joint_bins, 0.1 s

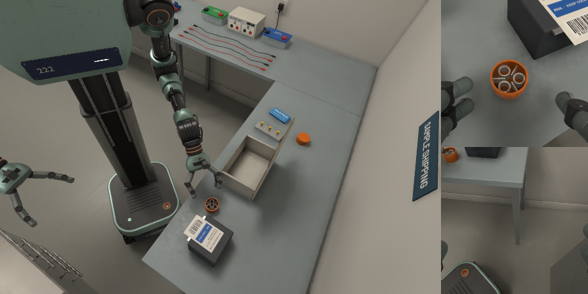R joints -46 50 137 47 -33 71, 327 -201 191, 53 53 -67, 71 -71 0, 126, tips 0 -75 146, 12 74 147, -12 74 147. L joints -27 5 115 0 -46 98, 422 264 79, 67 3 -74, 7 -100 2, 80, tips 0 49 146, 12 -48 147, -12 -48 147. Torso joints 881. Base. Camera 771 103 882, -51 29 -81, 41 91 7

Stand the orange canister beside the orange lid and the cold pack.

128 128 128 128 128 128 255 128 128 128 128 128 128 128 128 128 128 128 127 128 129 128 162 128 128 128 128 128 128 128 128 128 128 128 128 128
